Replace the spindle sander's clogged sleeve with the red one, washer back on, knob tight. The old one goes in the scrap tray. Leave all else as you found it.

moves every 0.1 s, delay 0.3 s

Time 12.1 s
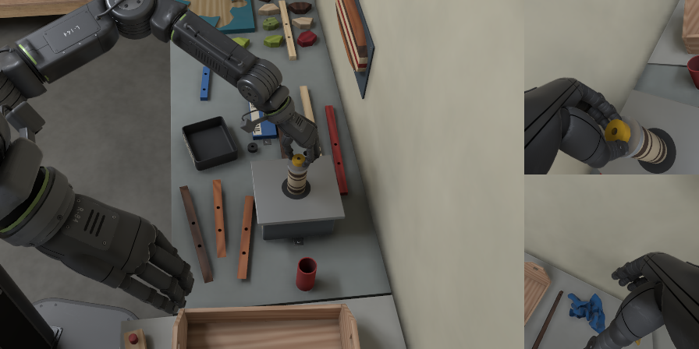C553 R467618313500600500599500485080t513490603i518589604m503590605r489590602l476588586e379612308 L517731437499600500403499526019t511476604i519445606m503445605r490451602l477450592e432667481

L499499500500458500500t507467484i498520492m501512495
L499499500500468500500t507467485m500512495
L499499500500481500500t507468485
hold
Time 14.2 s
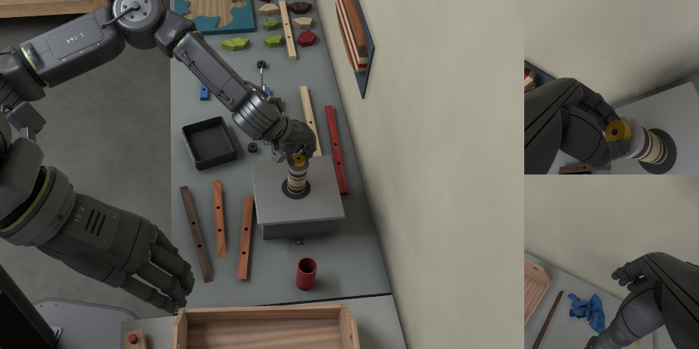C553 R466618313500600500599500485080t513490603i518589604m503590605r489590602l476588586e379612308 L517730437500600500413500451020t512479604i517445605m503447605r490451602l477450592e438666470

L514499523500504499500t498497499i500496500m500496500r500496500l500496500
L499499525500504500500t498505500i500492500m500492500r500491500l500491500
L487498522500504500500t497509500i500492500m500490500r500487500l500485500
L479498510500504500500t496510500r500488500l500489500
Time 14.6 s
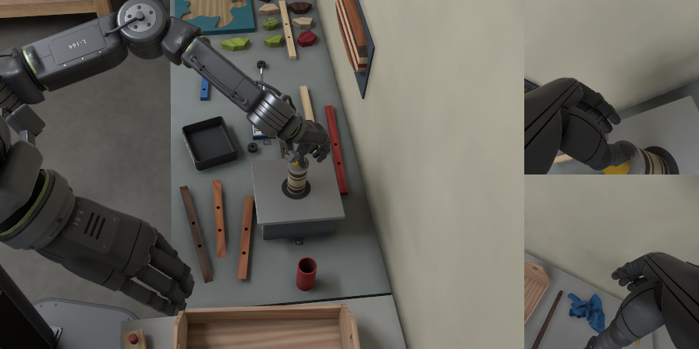C553 R467618312500600501599500485080t513490603i518589604m503590605r489590602l476588586e379612308 L526730438500600500410500456025t515481604i517442606m503444605r490449602l477448592e440668467

L477499497500504500500t496512500l500493499
L483499485500504500500t498511500m501499500
L492499479501504500500i500500499e503496493
L502500479501504500500t501499500
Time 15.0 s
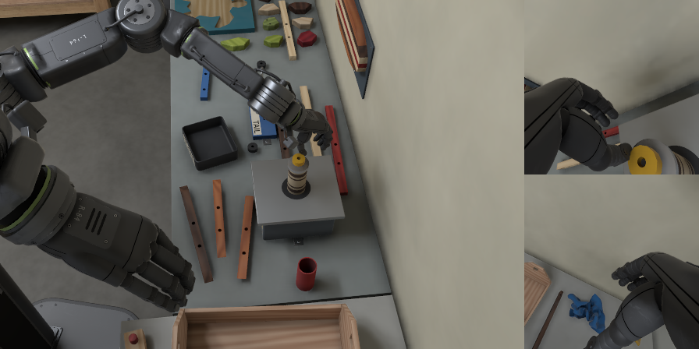C553 R467618313500600500599500485080t513490603i518589604m503590605r489590602l476588586e379612308 L522730445500600499409500460037t511484604i517434606m503435605r490436602l476434592e437668474

L510500482500504500500t502496501
L516499489500504500500t502495501
L520499498500504500500t503493500
L518499510500504500500t503491500
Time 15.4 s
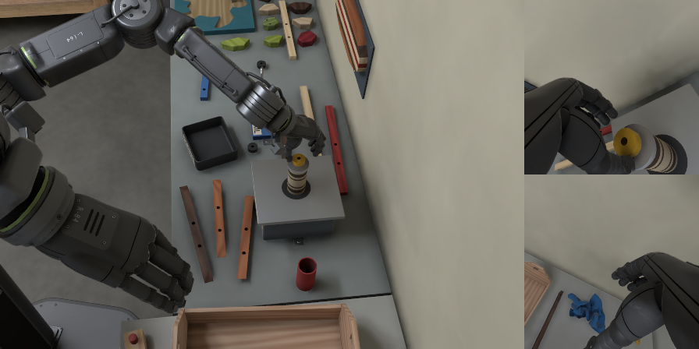C553 R467618312500600500599500485080t513490603i518589604m503590605r489590602l476588586e379612308 L520730438500600500407500464046t510493604i517434605m504434605r490434602l476433591e438667472

L512499519500504499500t501490500
L499499523500504499500t498491500
L487499522500504499500t495495499
L478499512500504500500
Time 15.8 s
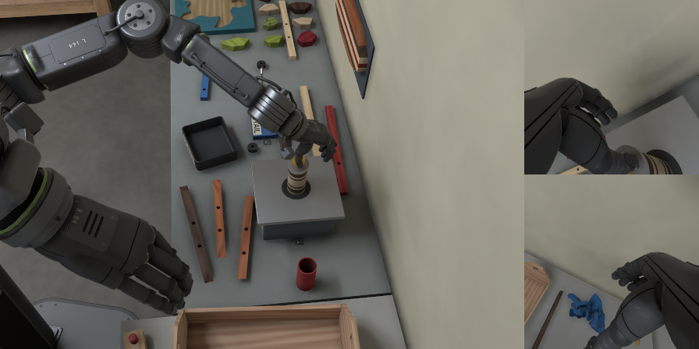C553 R467618312500600500599500485080t513490603i518589604m503590605r489590602l476588586e379612308 L527730437499600500405499469042t516489605i517434605m504434605r490434602l476433591e440669468

L476499500500504500500t495504500e490495516
L481499488500504500500t497507501e496493505
L490499480500504500500t499507501e501495496
L499499478500504500500t501507501
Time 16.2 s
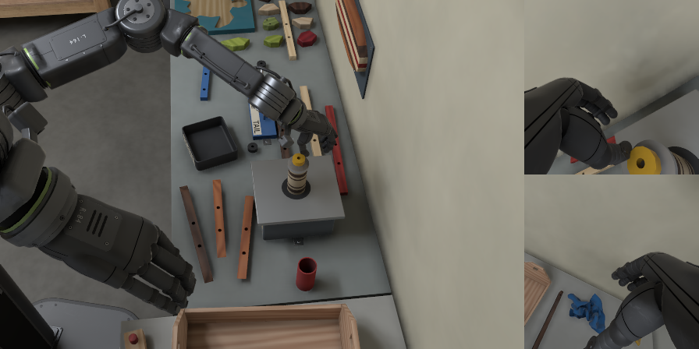C553 R467618313500600500599500485080t513490603i518589604m503590605r489590602l476588586e379612308 L523730443500600500404500473033t513479603i517434605m504434605r490434602l476433591e436668476

L507499479500504500500t504505500
L515499485500504500500t507501500
L520499493500503500500t508497500
L520499505500503500500t506493500
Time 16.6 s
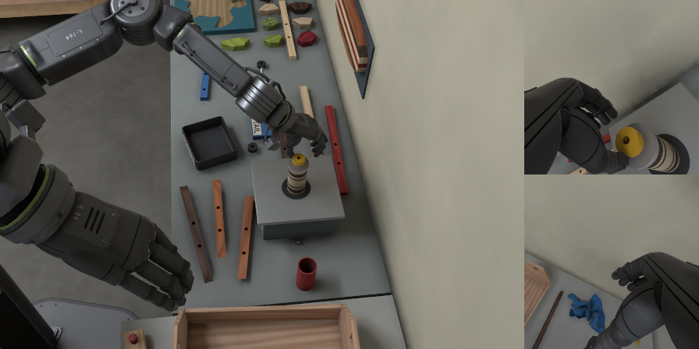C553 R467618313500600500599500485080t513490603i518589604m503590605r489590602l476588586e379612308 L520729438500600500403500477043t506490604i517434605m504434605r490434602l476433591e437667474

L515499516500504500500t502490500
L503499523500504500500t499491500
L490499523500504499500t496493500
L480499514500504499500t494498500
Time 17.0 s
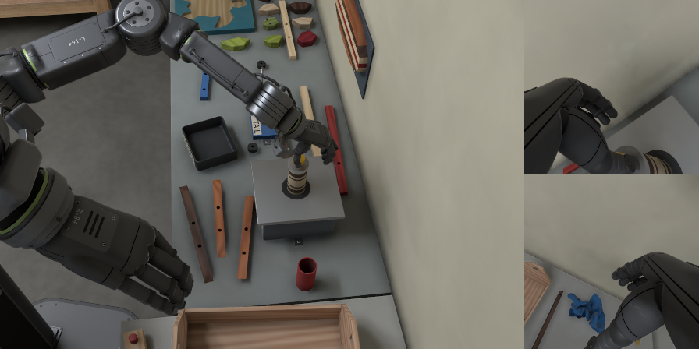C553 R467618312500600500599500485080t513490603i518589604m503590605r489590602l476588586e379612308 L526729436500600500402500482045t517492604i517434605m504434605r490434602l476433591e439669470

L476499504500504499500t494503501
L479499491500504500500t495507501e494496509
L486499482500504500500t498509501e499495500
L495499477500504500500t500509501
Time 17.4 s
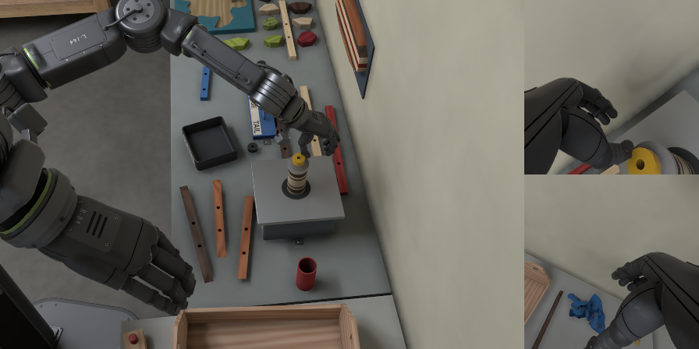C553 R467618313500600500599500485080t513490603i518589604m503590605r489590602l476588586e379612308 L524729442500600500401500486031t514478603i517434605m504434605r490434602l476433591e435669477

L504499477500504500500t504507501
L512499482500504500500t507503501
L519499490500504500500t508498500
L520499503500504500500t506494500
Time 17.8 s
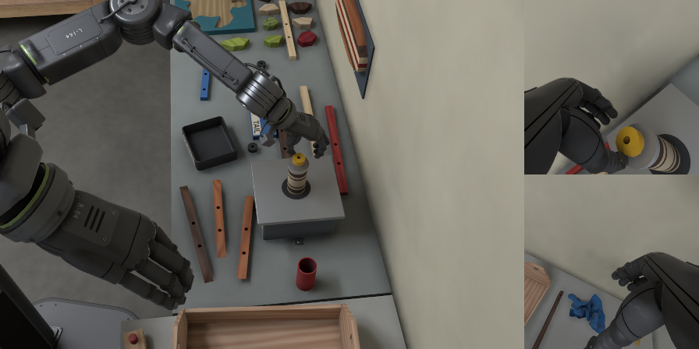C553 R466618313500600500599500485080t513490603i518589604m503590605r489590602l476588586e379612308 L520729438500600500400500491043t506490604i517434605m504434605r490434602l476433591e436668476

L517499514499504500500t503492499
L505499522500504500500t500492499
L493499523500504500500t496493499
L482499517500504499500t493497500
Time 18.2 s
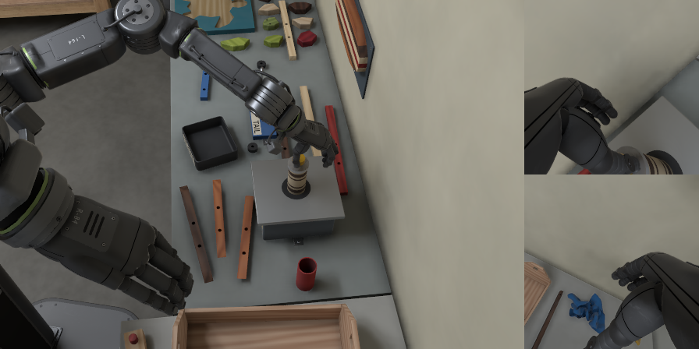C553 R467618312500600500599500485080t513490603i518589604m503590605r489590602l476588586e379612308 L526729434500600500400500496046t517493605i517434605m504434605r490434602l476433591e439670471

L476500507500504499500t492503501
L477500495500504500500t494508502e491495512
L483500484500504500500t497511502
L492499478500504500500t500510501
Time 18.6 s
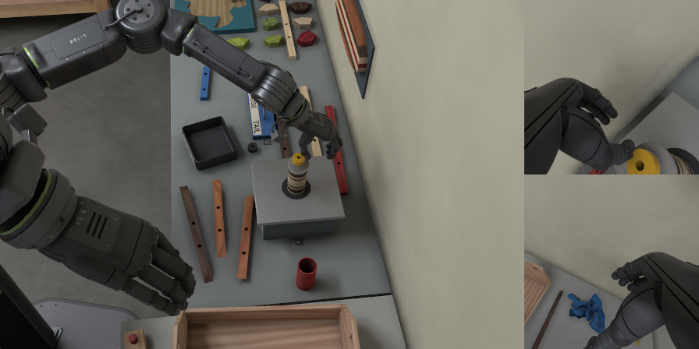C553 R467618313500600500599500485080t513490603i518589604m503590605r489590602l476588586e379612308 L525729441500600500400500500031t515477603i517434605m504434605r490434602l476433591e435670478

L501499476500504500500t503507500
L510499481500504500500t506503500
L517499488500504500500t507498500
L520499500500504500500t505494500
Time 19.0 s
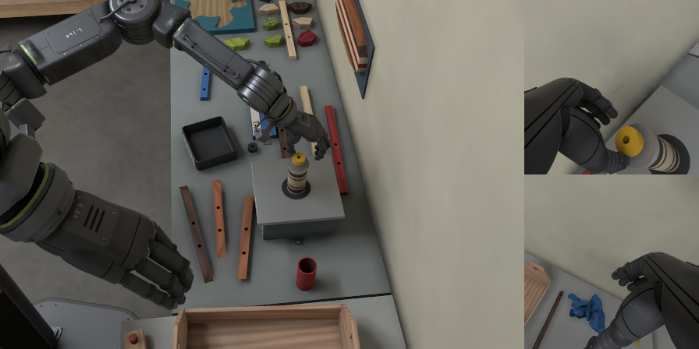C553 R466618313500600500599500485080t513490603i518589604m503590605r489590602l476588586e379612308 L520729437500600500400500505044t506490604i517434605m504434605r490434602l476433591e435669478

L518499511500504500500t502491500
L508500520500504500500t499490500
L497499524500504500500t495492500
L484500520500504499500t493496500
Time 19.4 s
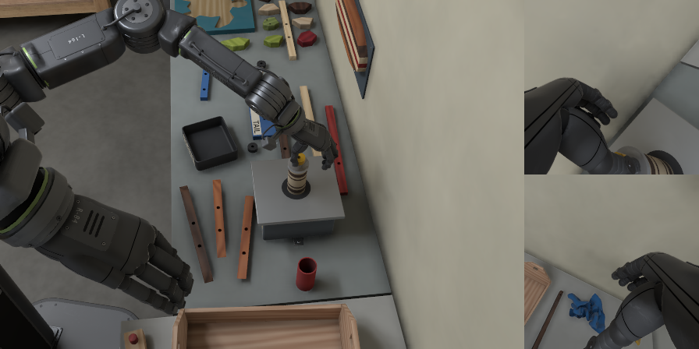C553 R467618312500600500599500485080t513490603i518589604m503590605r489590602l476588586e379612308 L526729433500600500400500510047t517494604i517434605m504434605r490434602l476433591e438671473

L476500511500504500500t492502501e487495520
L474500498500504500500t495506501
L476499489500504500500t498507501
L484499487t501505500
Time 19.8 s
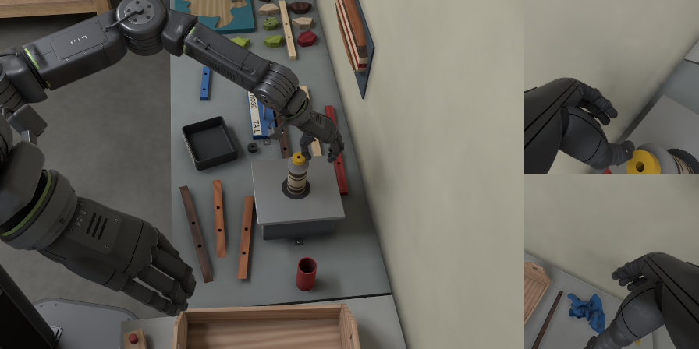C553 R467618313500600500599500485080t513490603i518589604m503590605r489590602l476588586e379612308 L526729440500600500401500514032t513479604i517434605m504434605r490434602l476433591e435671478

Lt502503500
Lt502501500
Lt502500500
hold
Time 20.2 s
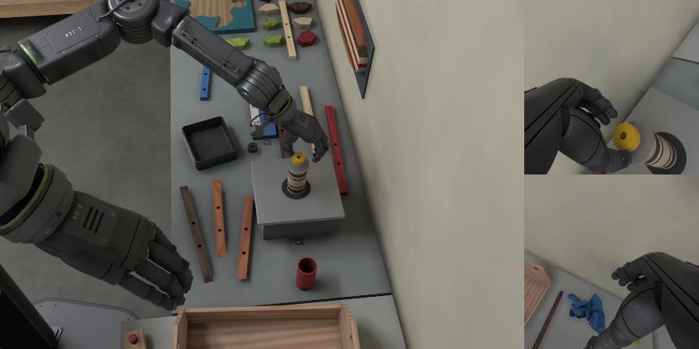C553 R466618313500600500599500485080t513490603i518589604m503590605r489590602l476588586e379612308 L518729438500600500402500518040t510487605i517434605m504434605r490434602l476433591e433670481

L498499500
hold
hold
hold
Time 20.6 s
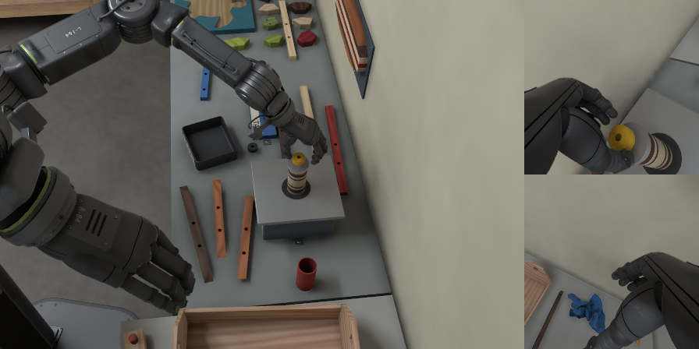C553 R467618313500600500599500485080t513490603i518589604m503590605r489590602l476588586e379612308 L518729437500600500402500518041t512487605i517434605m504434605r490434602l476433591e433670481

hold
L498499499
hold
hold
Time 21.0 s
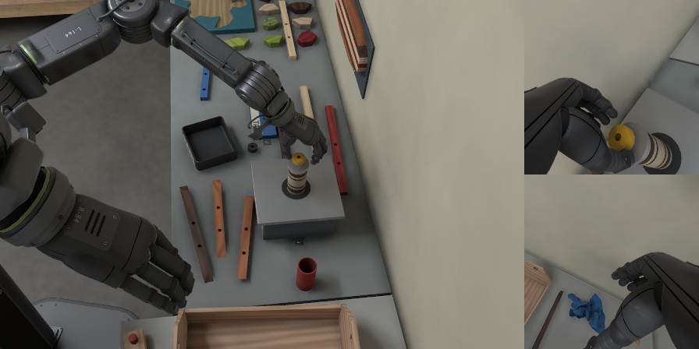C553 R467618313500600500599500485080t513490603i518589604m503590605r489590602l476588586e379612308 L518729437500600500402500518041t512487605i517434605m504434605r490434602l476433591e433670481

hold
L497500500t500497500i500502500m500503500r500503500l500504500
L496501500t500491500i500508500m500508500r500509500l500510500
L495502500t500488500i500511500m500512500r500512500l501513500
L496501500t500488500i500511500m500512500r500511500l501506500
Lt501499499i500498500m500499499r500502500
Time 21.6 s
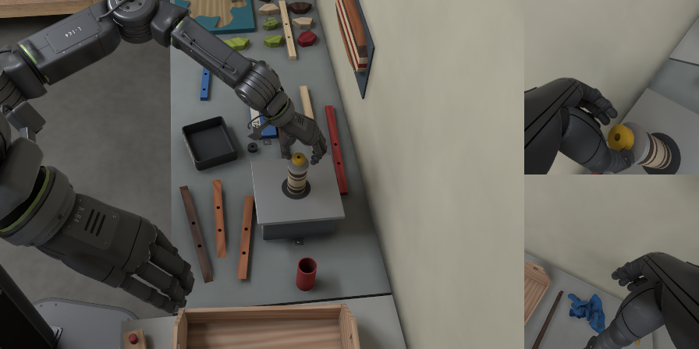C553 R467618313500600500599500485080t513490603i518589604m503590605r489590602l476588586e379612308 L518729437500600500402500518038t512486605i517435605m504436605r490435602l476435591e432670482

Lt501493498i500499500m500497499
Lt502488496i500503498m500499498
Lt501487496
Lt501486496i500505499m500502500
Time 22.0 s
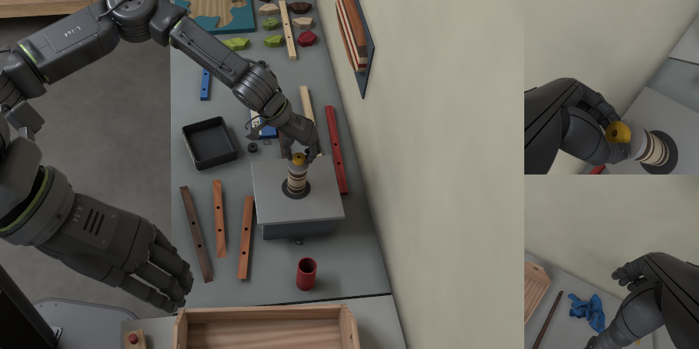C553 R466618313500600500599500485080t513490603i518589604m503590605r489590602l476588586e379612308 L517729437500600500402500518024t512480605i517442605m504443605r489446603l477443591e432670482

L500499500500499500500t501485495i500505499m500502500
L500499500500491500500t501484495i500506498
L500499500500481500500t502482495i500510498m500506499r500502500l500501500
L500499499500469499500r500504500l500503500
